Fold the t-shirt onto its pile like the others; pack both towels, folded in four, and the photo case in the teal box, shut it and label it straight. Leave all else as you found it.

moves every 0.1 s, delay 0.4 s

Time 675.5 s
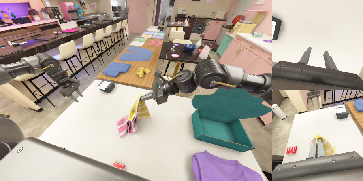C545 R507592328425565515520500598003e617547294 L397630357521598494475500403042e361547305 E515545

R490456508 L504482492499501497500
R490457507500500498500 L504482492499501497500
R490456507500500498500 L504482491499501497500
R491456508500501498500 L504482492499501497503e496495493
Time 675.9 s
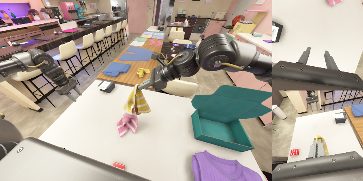C545 R503575331427567515519500598003e611534296 L398622353526596493474500403047e359546302 E515545

R490456508500501498500 L504482492499501497500e497490493
R491460507500500498500 L504484493499501497500e498489494
R494473504 L503489495e499492496
R498489502
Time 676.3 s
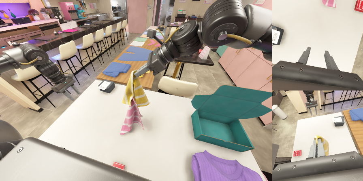C545 R499558334429569514519500598003e604521296 L400615350530595491473500404047e357544300 E515545

hold
hold
hold
hold
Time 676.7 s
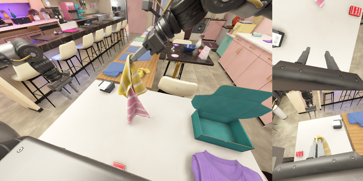C545 R496542337431571514519500598003e596510294 L401609347533594490472500404050e357541297 E515545

hold
hold
hold
R501500500
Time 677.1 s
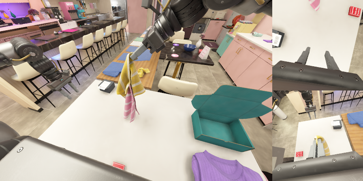C545 R496542337431571514520500598003e596510294 L401609347533594490472500404050e356540297 E515545

hold
hold
hold
hold
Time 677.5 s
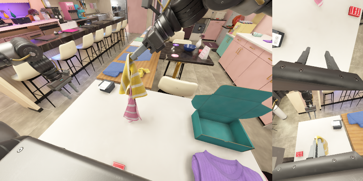C545 R496542337431571514520500598003e596510294 L401609347533594490472500404050e357540297 E515545

hold
hold
hold
hold
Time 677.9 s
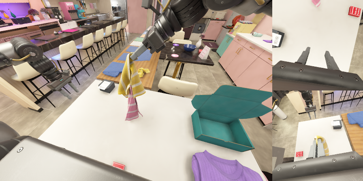C545 R496542337431571514519500598003e596510294 L401609347533594490472500404050e357540297 E515545

hold
hold
hold
hold
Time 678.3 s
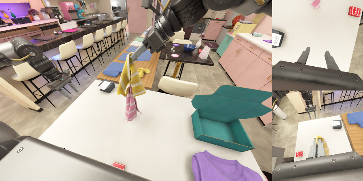C545 R496542337431571514519500598003e596510294 L401609347533594490472500404050e356540297 E515545

hold
hold
hold
hold
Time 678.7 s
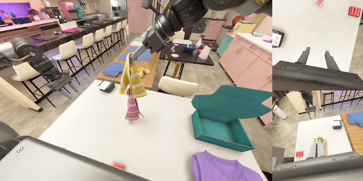C545 R496542337431571514520500598003e596510294 L401609347533594490472500404050e356540297 E515545

hold
hold
hold
hold
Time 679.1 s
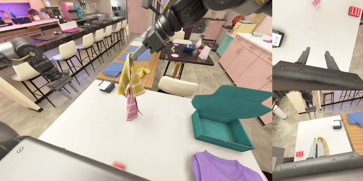C545 R496542337431571514519500598003e596510294 L401609347533594490472500404050e357540297 E515545

hold
hold
hold
hold
